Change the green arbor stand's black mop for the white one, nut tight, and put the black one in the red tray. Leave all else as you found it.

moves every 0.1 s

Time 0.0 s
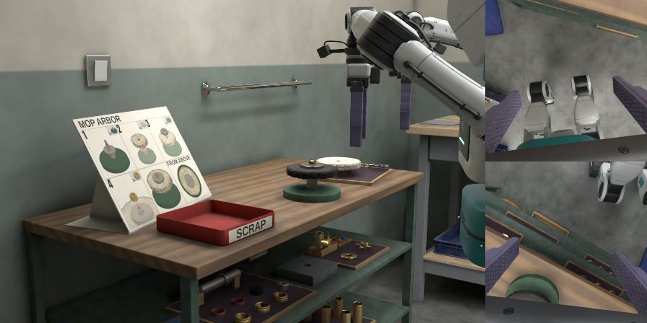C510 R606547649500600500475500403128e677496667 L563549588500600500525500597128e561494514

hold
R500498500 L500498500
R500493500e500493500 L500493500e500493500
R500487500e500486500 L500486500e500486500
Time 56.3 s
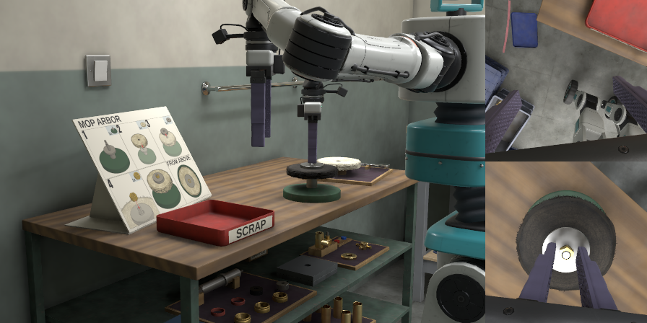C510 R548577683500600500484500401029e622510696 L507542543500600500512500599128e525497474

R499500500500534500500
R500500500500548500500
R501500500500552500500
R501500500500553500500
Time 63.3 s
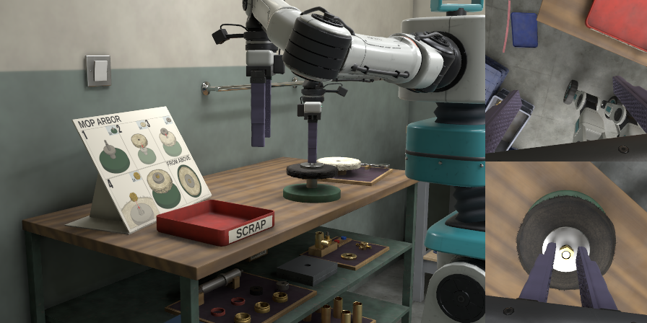C510 R548577683500600500486500401029e622510696 L507542543500600500512500599128e525497474

R500500500500512500500
R500500500500532500500
R500500500500545500500
R500500500500550500500
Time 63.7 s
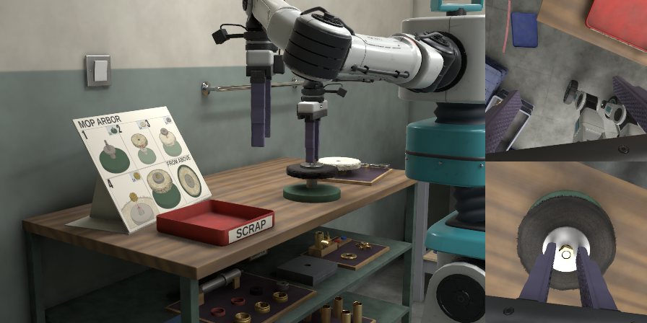C510 R548577683500600500448500414029e622510696 L507542543500600500512500599128e525497474

R500500500500550500500e499498500
R500500500500550500500
R500500500500550500500
R500500500500551500500
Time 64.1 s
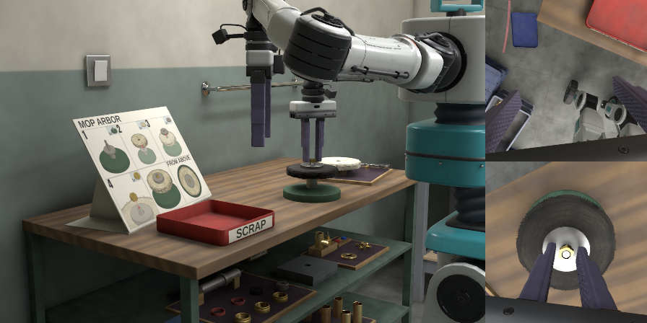C510 R548577683500600500404500474029e622510696 L507542543500600500512500599128e525498474

R500500500500551500500
R500500500500550501500
R500500500500550501500
R500500500500550500500
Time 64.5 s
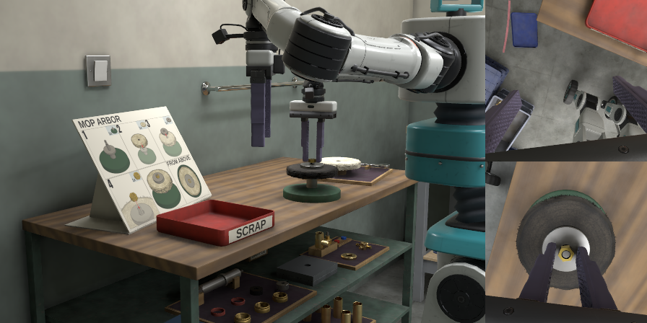C510 R548576683500600500412500548029e622511696 L507542543500600500512500599128e525498474

R500500500500550500500
R500500500500550500500
R500500500500550500500
R499500500500551500500
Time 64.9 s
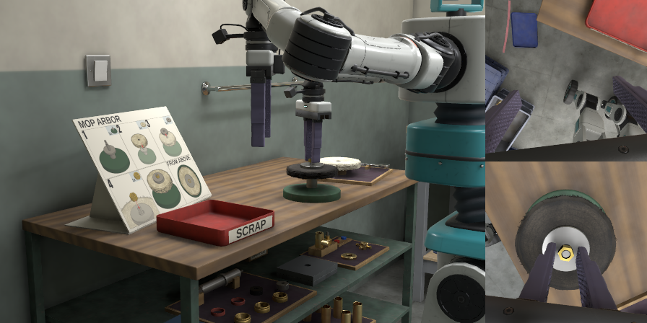C510 R548577683500600500469500595029e622512696 L507542543500600500512500599128e525498474

R500500500500551500500
R500500500500550500500
R500500500500550500500
R500500500500550501500
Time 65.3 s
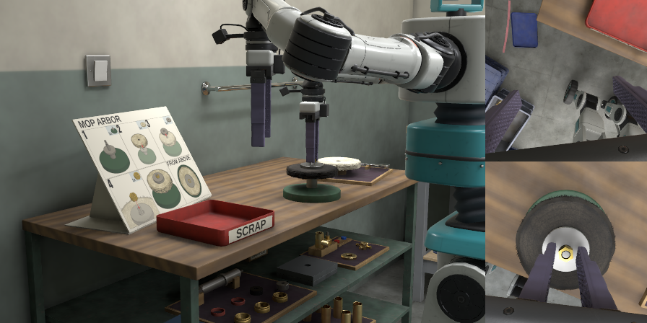C510 R548576683500600500544500590029e622513696 L507542543500600500512500599128e525498474

R500500500500550501500
R500500500500550500500e500500500
R500500500500539499500
R500500500500519500500
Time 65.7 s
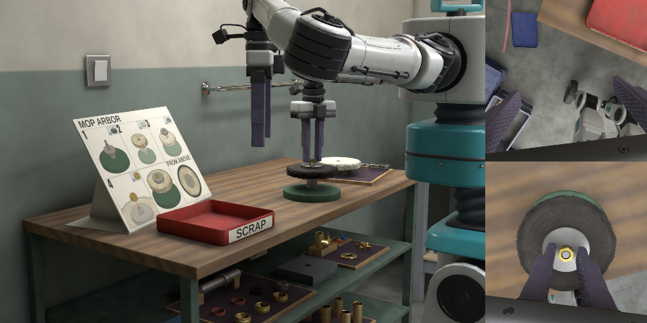C510 R548577683500600500591500541029e622514696 L507542543500600500512500599128e525498474

hold
hold
R500500500500500500471
hold
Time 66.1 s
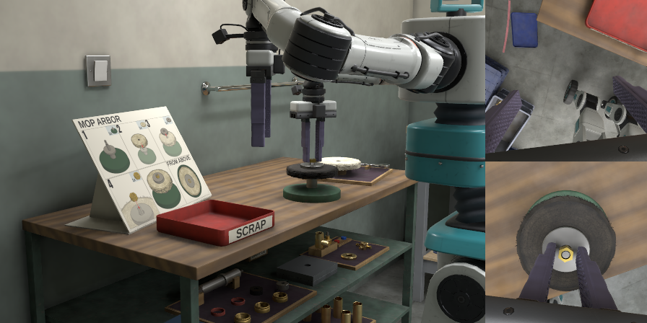C510 R548577683500600500593500537029e622514696 L507542543500600500512500599128e525498474

hold
hold
R500500500
hold
R500500500500488500500
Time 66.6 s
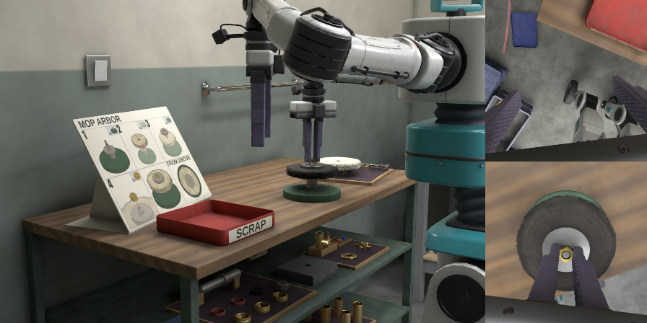C510 R548577683500600500592500539018e622514696 L507542543500600500512500599128e525498474

R500500500500469500500
R500500500500456500500
R500499500500451500500
R500499500500450500500
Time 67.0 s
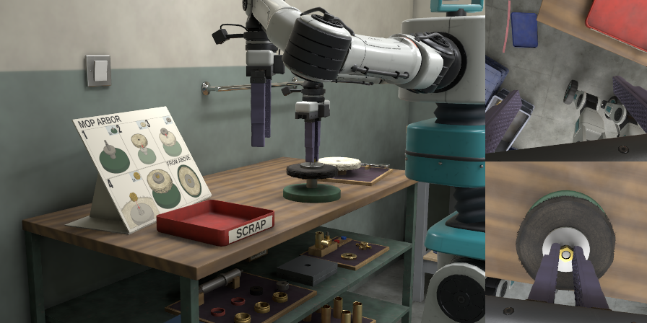C510 R548577683500600500549500587018e622513696 L507542543500600500512500599128e525498474

R500499500500451500500
R500499500500451500500
R500499500500451500500
R500499500500451500500
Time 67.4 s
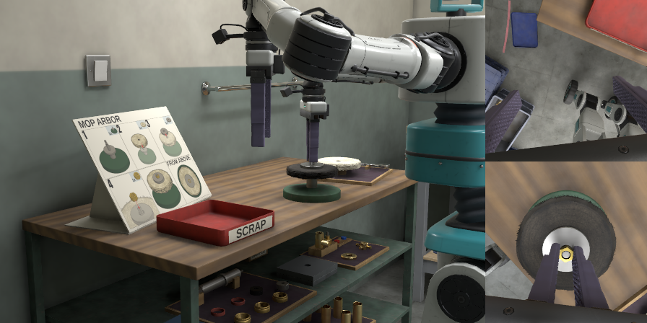C510 R548576683500600500477500597018e622512696 L507542543500600500512500599128e525498474

R500499500501451500500
R500498500501450500500
R500498501500450500500
R500498501500451500500
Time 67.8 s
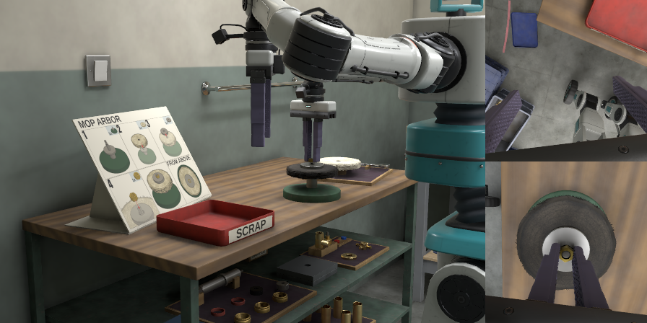C510 R548576683500600500417500555018e622512696 L507542543500600500512500599128e525498474

R500498501500451500500
R500498501500451500500
R500498501500451500500
R500498501500451500500
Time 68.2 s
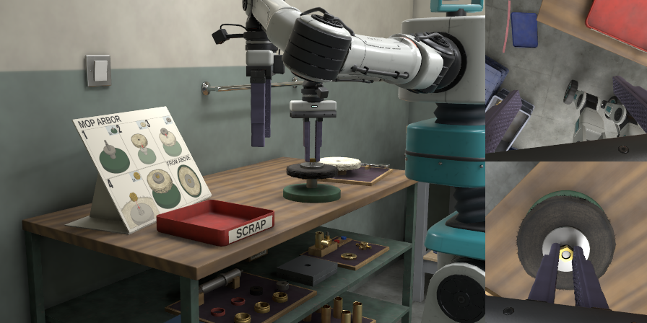C510 R548576683500600499401500484018e622511696 L507542543500600500512500599128e525498474

R500498500500451500500
R500500500501462500500
R500500500500481500500
R500500500500495500500
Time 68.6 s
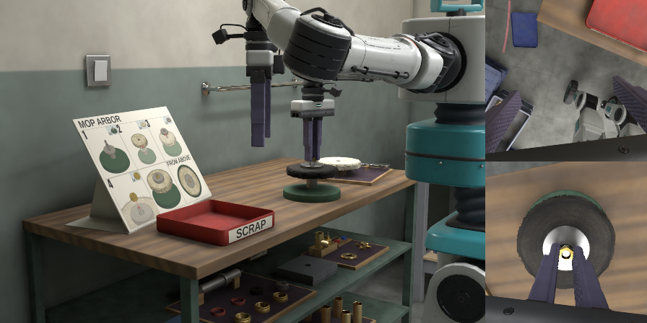C510 R548576683500600500418500443018e622510696 L507542543500600500512500599128e525498474

hold
hold
R500492500
R500485500
R500483500
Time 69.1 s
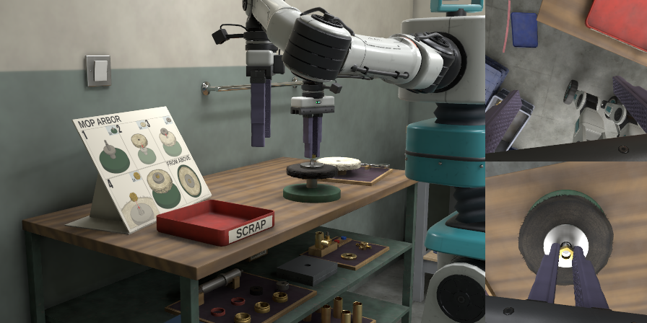C510 R548572683500600500418500443018e622509696 L507542543500600500512500599128e525498474

R501486500
R500492500
hold
hold
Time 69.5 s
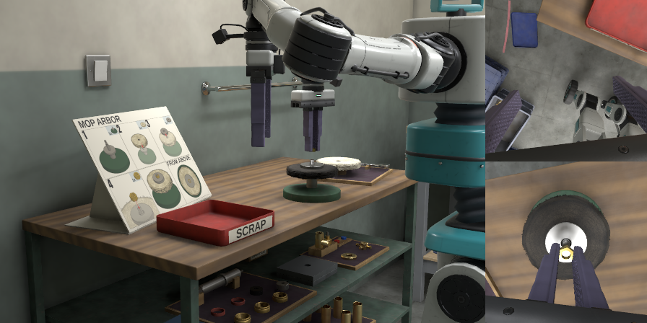C510 R548569683500600500418500443018e622507696 L507542543500600500512500599128e525498474

hold
R508500507500515500500
R517501514500531500500
R523501518500540500500e524499509
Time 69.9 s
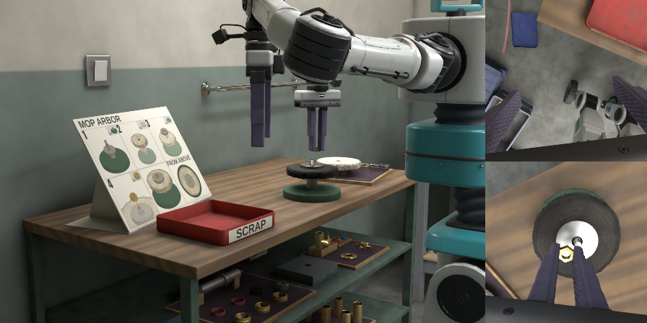C510 R553569687500600500404500471018e626507698 L507542543500600500512500599128e525498474

R524501520500545500500e527497509
R525501521499548500500
R525502521499548500500
R525501521500548500500
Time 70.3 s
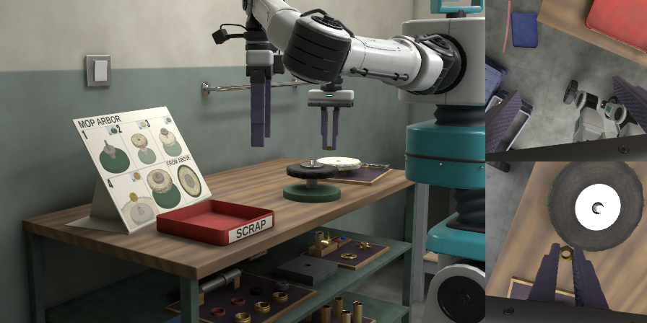C510 R564570696500600500409500541018e638507701 L507542543500600500512500599128e525498474

R526503520500548499500
R526509520500548499500
R524519520500545500500
R518536516500534500500
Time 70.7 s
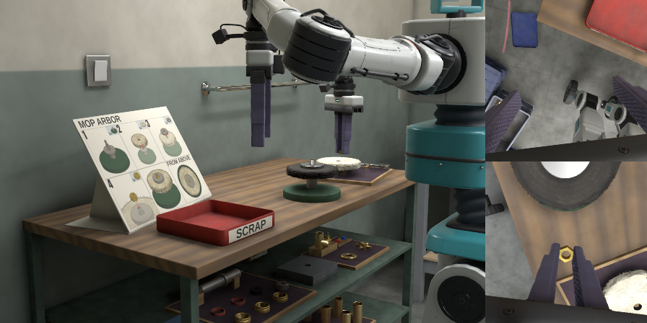C510 R575576705500600500456500590018e649509702 L507542543500600500512500599128e525498474

R511549509500522500500
R506548505501513500500
R504539504501508500500
R503528502500504500500
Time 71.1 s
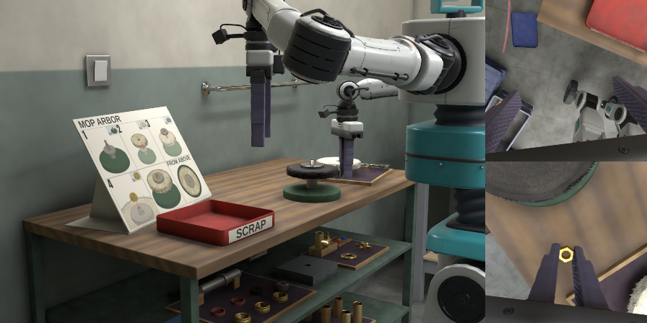C510 R578595707501600500473500596018e651516702 L507542543500600500512500599128e525498474

R502521501500503501500
R500517501
R500515501
R500509500
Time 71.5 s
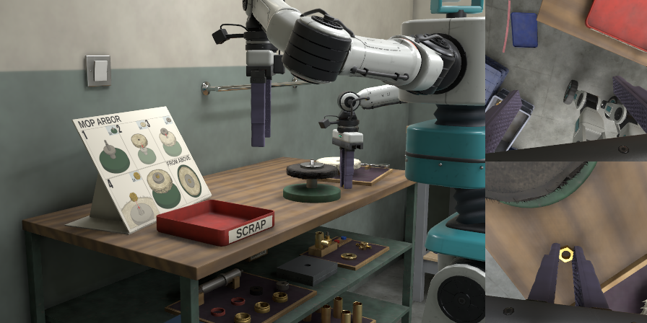C510 R578602707500600500475500597018e651519701 L507542543500600500512500599128e525498474

R500503499500500500518
hold
R500501500
hold
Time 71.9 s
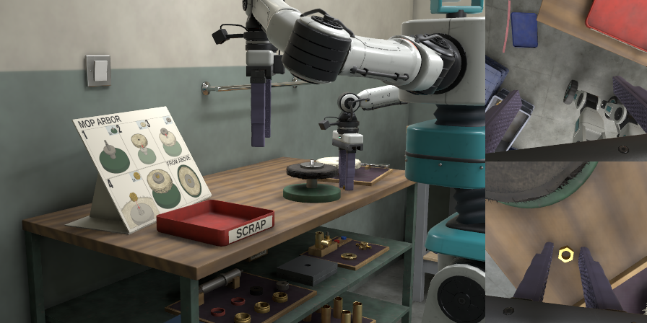C510 R578603707500600500475500597036e651520701 L507542543500600500512500599128e525498474

R500500500
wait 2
R500483500e502491501
R499465500500501500540e503485502
R497452498500504500540e501481503
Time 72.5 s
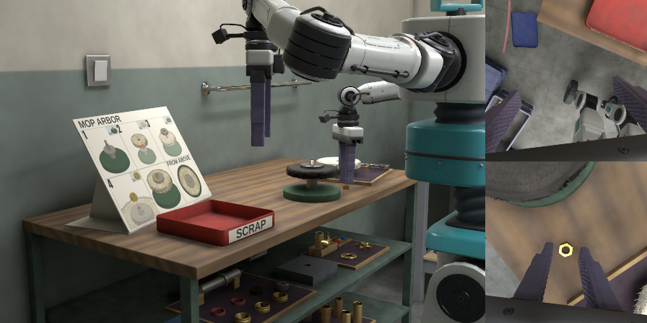C510 R578595707499600500475500597036e652516702 L507542543500600500512500599128e525497474

R496447496500508499540
R489445491500516500540
R482448485500526500528
R475463479500537499500
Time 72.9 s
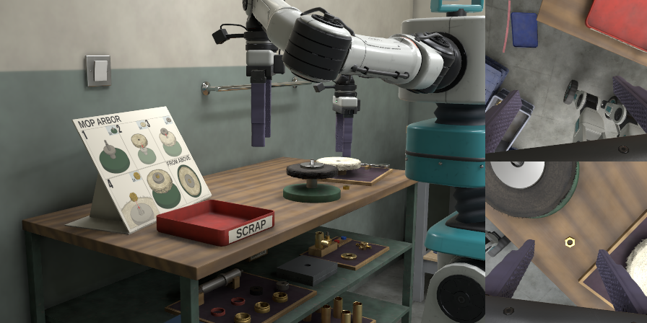C510 R573572703499600500500500600087e648509702 L507542543500600500512500599128e525498474

R470478475499545499500
R468488473499548500500
R467491474500548500500
R469492475500546500500
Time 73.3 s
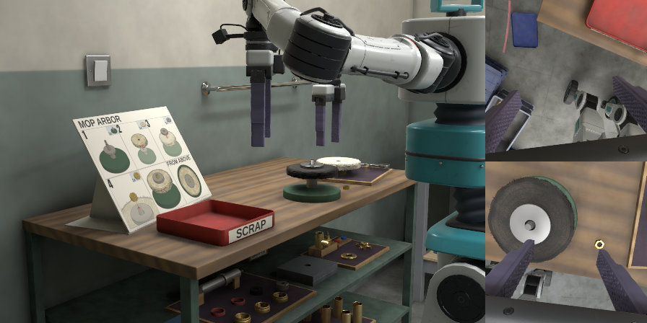C510 R559565692500600500564500577087e633507700 L507542543500600500512501599128e525498474

R471492476500543500500
R477494481500535500500
R483496486500525500500
R491498493500514501500e492494497
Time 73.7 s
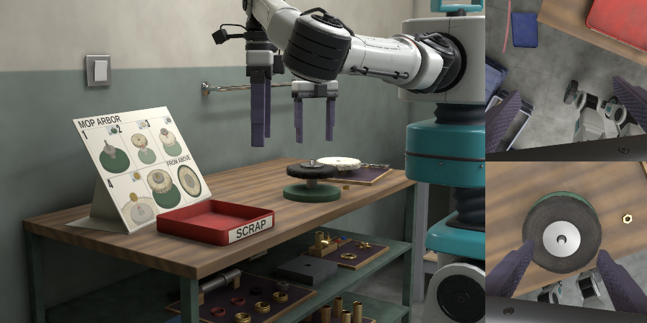C510 R549562684501600500594499534087e622506696 L507542543500600500512501599128e525498474

Re500496500
hold
hold
R500517500
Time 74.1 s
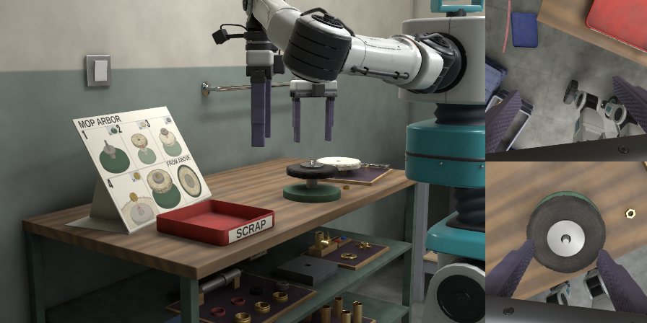C510 R548562683500600500596500530087e622505696 L507542543500600500512500599128e525498474

R500533500
R500535500
R500528500
R500523500
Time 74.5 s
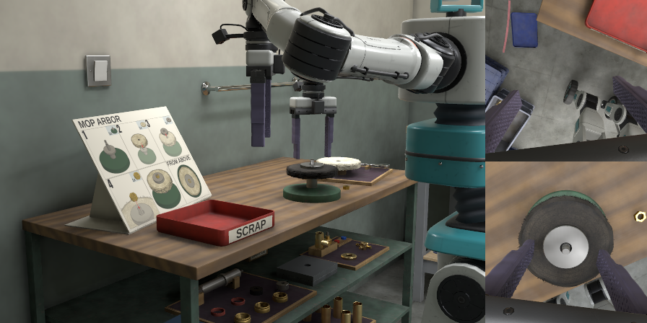C510 R548575683500600500595500530087e622511696 L507542543500600500512500599128e525498474

R500520500
R500512500
hold
hold
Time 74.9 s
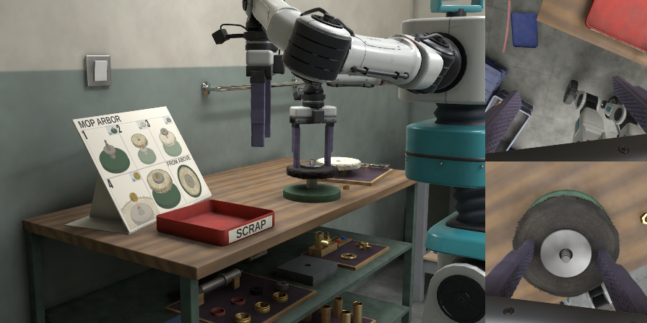C510 R548580683500600500595500530087e622513696 L507542543500600500512500599128e525498474

R500500500500500500460
R500500500500500500460
R500500500500500500460
hold
R500500500500500500460
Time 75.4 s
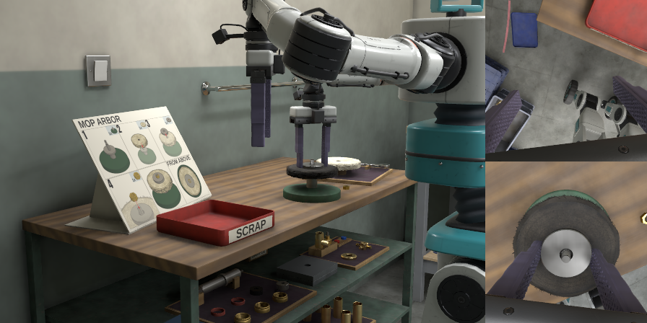C510 R548580683500600500595500530067e622513696 L507542543500600500512500599128e525498474

R500500500500500500490
R500498500500500500490
R500490500500500500490
R500480500
R500475500
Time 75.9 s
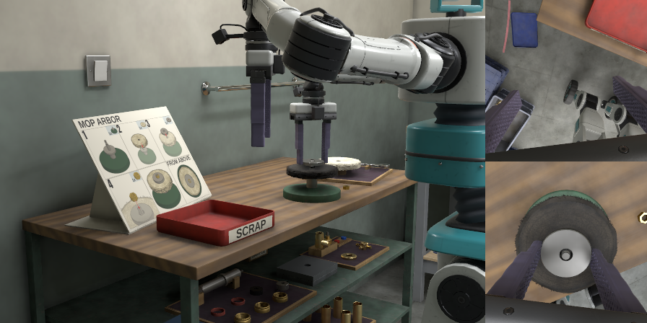C510 R548577683500600500595500530067e623512696 L507542543500600500512500599128e525498474

R500477500
R500486500
hold
hold
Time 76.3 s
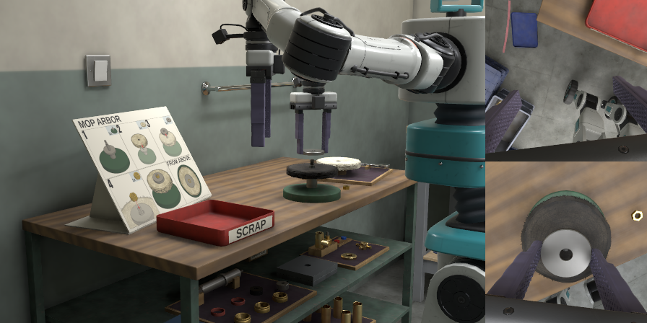C510 R548570683500600500595500530067e622509696 L507542543500600500512500599128e525498474

R502499518
R504499538
R506499553500500500500
R506500557
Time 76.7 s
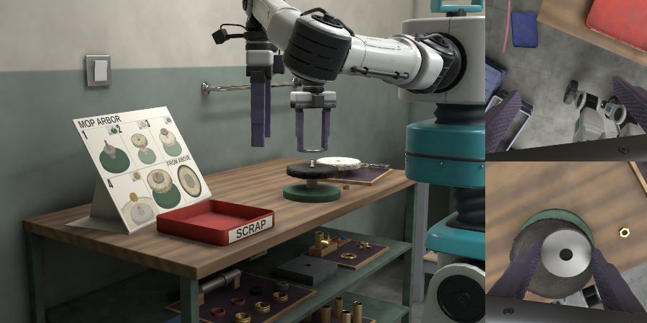C510 R550570697500600499595500530067e625509697 L507542543500600500512500599128e525498474

R506507557
R505517551
R503535534
R501549517
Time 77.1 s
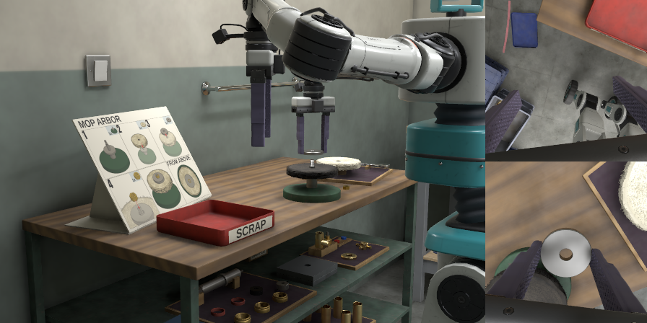C510 R552579718500600499595500530067e624511697 L507542543500600500512500599128e525498474

R501548508
R500538505
R500527503
R500520501
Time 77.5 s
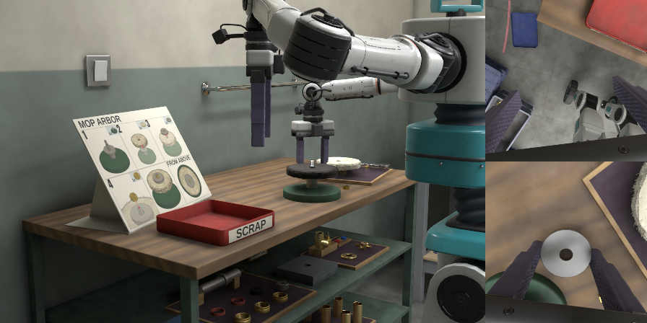C510 R553596721500600500595500530067e623519695 L507542543500600500512500599128e525498474

R499517500
R500515500
R500509500
R500503500500500500520
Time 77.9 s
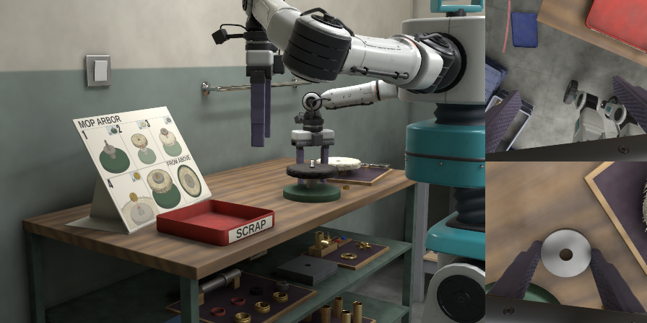C510 R553602721500600500595500530067e622521694 L507542543500600500512500599128e525498474

hold
hold
hold
hold
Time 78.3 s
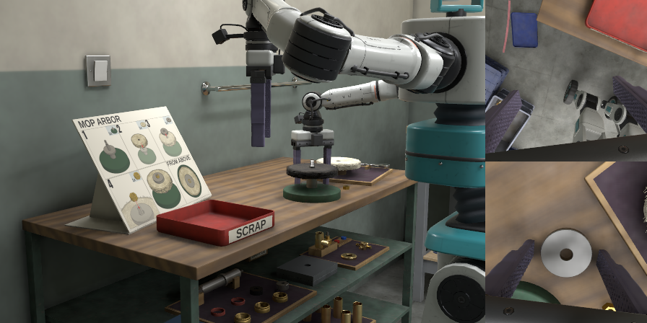C510 R553603721500600500595500530087e621521694 L507542543500600500512500599128e525498474

hold
R501483500500501500500
R501464499500504501460
R503451497498512504460
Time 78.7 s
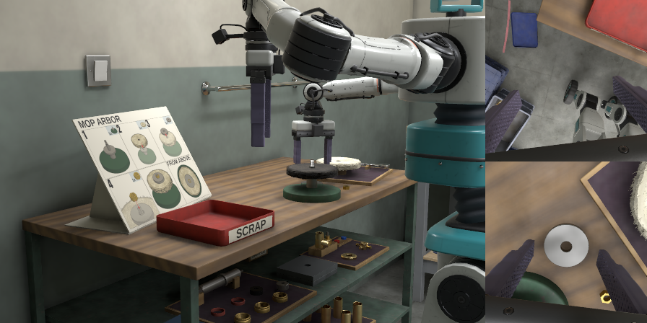C510 R553592720498600500597502525087e624518696 L507542543500600500512500599128e525498474

R507447493496521506460
R510444491494528509500
R512446488491533510480
R514459486487535511500
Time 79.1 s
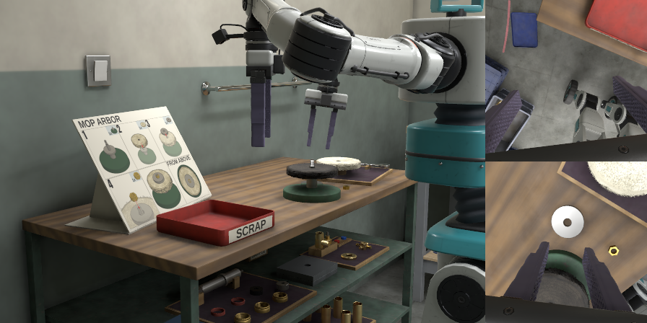C510 R557569716482598494597516481047e639511701 L507542543500600500512500599128e525498474

R514476485484535511500e546498505
R515489484480535509500e544501502
R515495484476533508500
R516498483474531505500
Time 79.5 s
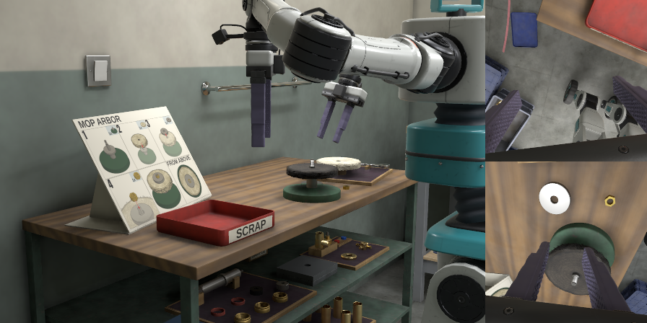C510 R564564709463591480572514432046e658511702 L507542543500600500512500599128e525498474

R516498483472529503500
R516498483470527500500
R516498484469525498500
R517498484468523495500
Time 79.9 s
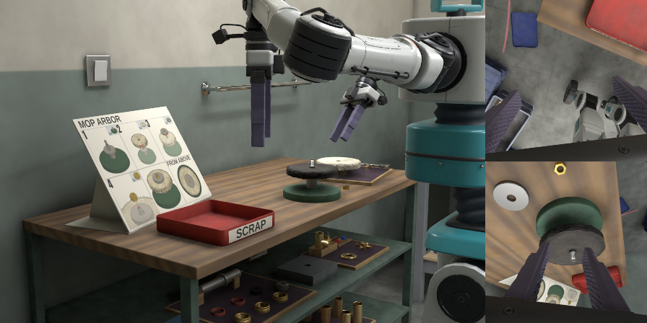C510 R571563702451577459538477410046e672513700 L507542543500600500512500599128e525498474

R517497484467522492500
R517496484466519489500
R517497484466517487500
R517497485466515485500
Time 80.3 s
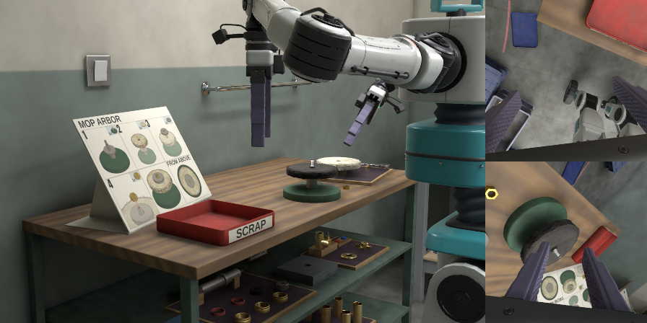C510 R578562695447559439505431428046e678513698 L507542543500600500512500599128e525498474

R517498485467515483500
R514504488470519484500
R509511492475524487500
R503517498486527492500
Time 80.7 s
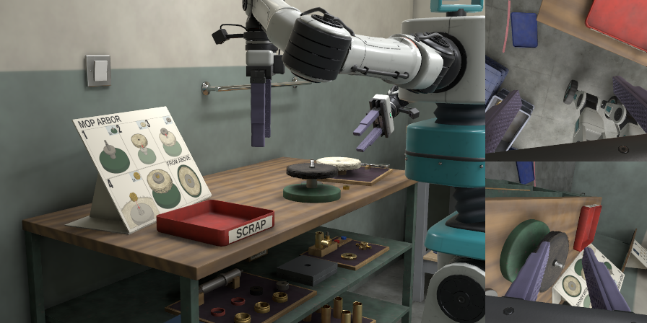C510 R583565690438544436471410467046e684513695 L507542543500600500512500599128e525498474

R498521503496528497500
R495522505499528500500
R493523505499527503500
R490522502496520509500
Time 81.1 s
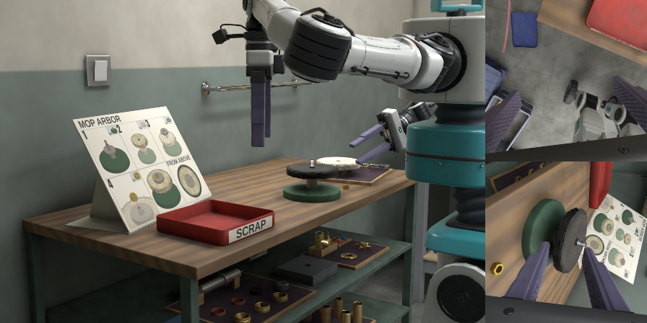C510 R581574692416541464463409484046e695507690 L507542543500600500512500599128e525498474

R487522499494514515500
R485520499493508519500
R484516497493503522500
R487511497494502520500
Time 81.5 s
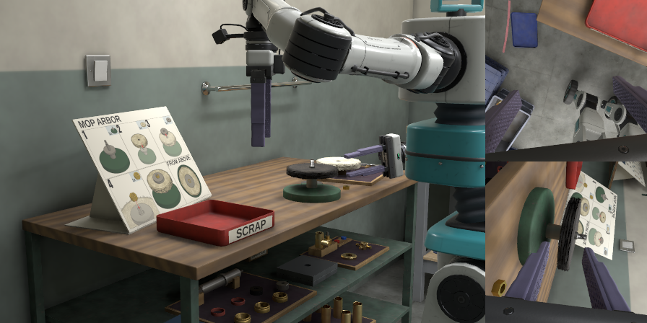C510 R574582691405511469490401497046e689519692 L507542543500600500512500599128e525498474

R491507498496501515500
R495503499498500508500
hold
hold
R500500500
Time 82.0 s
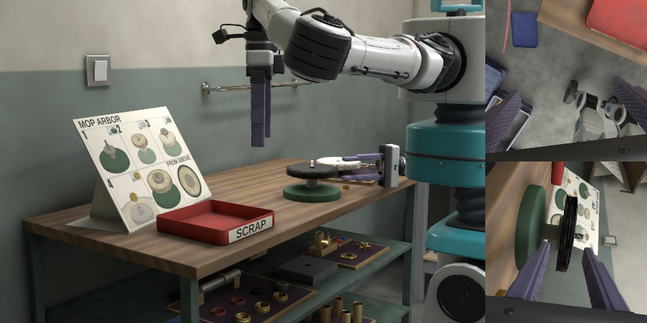C510 R573583691405500470500400500046e684528692 L507542543500600500512500599128e525498474

R499500500
R492500497
R483500494500501500500
R478500493
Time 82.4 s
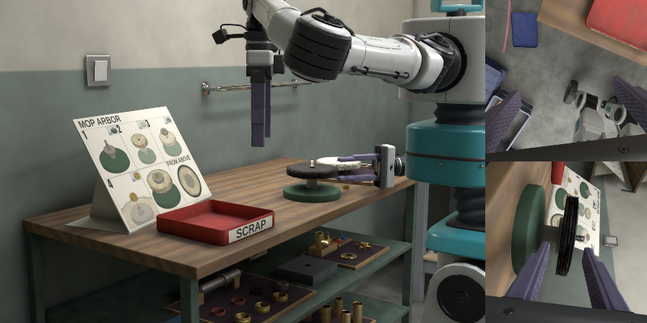C510 R568584689404500471500400500046e682529692 L507542543500600500512500599128e525498474

R477500493
R478500493
R480500494
R488500496
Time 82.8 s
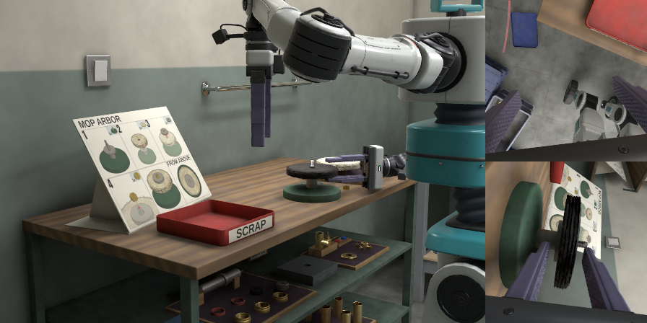C510 R559584686404500471500400500046e678533692 L507542543500600500512500599128e525498474

hold
R500500500
R500500500500500500460
R500500500500500500460
R500500500500500500460
